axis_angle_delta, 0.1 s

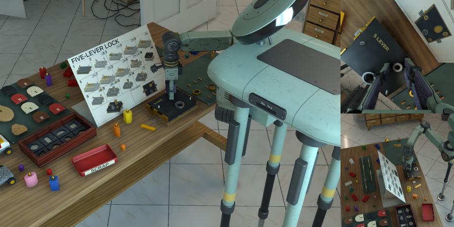R 594 -45 861, 0 0 -100, 76 -65 0, 36. Base. Camera -488 1015 1960, 56 -54 -63, -70 -71 0

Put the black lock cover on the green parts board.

position: 0.1 -0.1 0.0; gripper: 1.2
base: 0.0 0.0 0.0
